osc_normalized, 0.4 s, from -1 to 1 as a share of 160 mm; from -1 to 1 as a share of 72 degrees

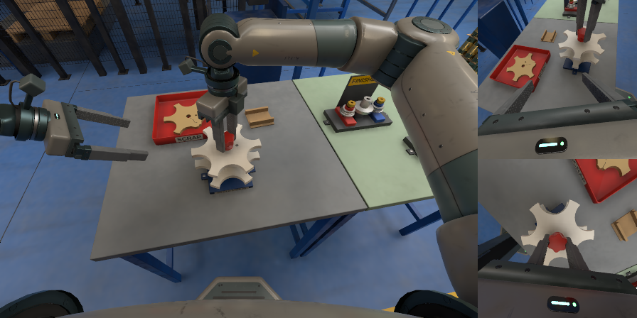R 506 36 1023, 0 0 -100, 84 -54 -1, 42. L 485 275 1057, 42 -60 -68, -82 -57 0, 128. Base. Head 0 53. Camera 129 3 1445, 60 0 -80, 0 -100 0

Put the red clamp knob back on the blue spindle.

[-0.002, 0.000, -0.001, 0.003, 0.000, -0.667, 0.50, 0.000, 0.000, 0.000, 0.000, 0.000, 0.000, -1.00, 0.000, 0.000, 0.000, 0.000, 0.000]
